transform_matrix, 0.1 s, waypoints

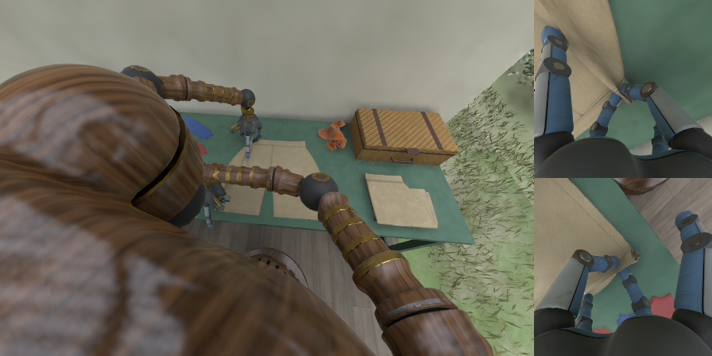R 202 442 829, 0 0 -100, -52 85 0, 1, tips 0 -22 176, 116 0 177, 0 -1 176, -116 0 177. L 611 562 824, 0 0 -100, -53 85 0, 3, tips 0 7 178, 126 0 173, 0 -15 178, -127 0 172. Base. Head 37 60. Camera 88 47 1642, 39 30 -87, 60 -80 0
right matrix: -0.851 -0.525 0.001 0.202 -0.525 0.851 0.001 0.442 -0.001 0.000 -1.000 0.829; gripper: 0.001; thumb: 0.000 -0.022 0.176; index: 0.116 0.000 0.177; middle: 0.000 -0.001 0.176; ring: -0.116 0.000 0.177
left matrix: -0.850 -0.526 -0.003 0.611 -0.526 0.850 0.002 0.562 0.002 0.004 -1.000 0.824; gripper: 0.003; thumb: 0.000 0.007 0.178; index: 0.126 0.000 0.173; middle: 0.000 -0.015 0.178; ring: -0.127 0.000 0.172
base: 0.000 0.000 0.000
head: 0.648 1.049

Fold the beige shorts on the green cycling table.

right matrix: -0.852 -0.524 -0.002 0.202 -0.524 0.852 0.001 0.442 0.001 0.002 -1.000 0.849; gripper: 0.000; thumb: 0.000 -0.004 0.165; middle: 0.000 -0.028 0.154; ring: -0.115 0.000 0.177
left matrix: -0.844 -0.536 0.003 0.611 -0.536 0.844 -0.003 0.562 -0.001 -0.004 -1.000 0.834; gripper: 0.000; thumb: 0.000 -0.015 0.162; index: 0.129 0.000 0.171; middle: 0.000 0.018 0.156; ring: -0.129 0.000 0.171
base: 0.000 -0.001 0.000
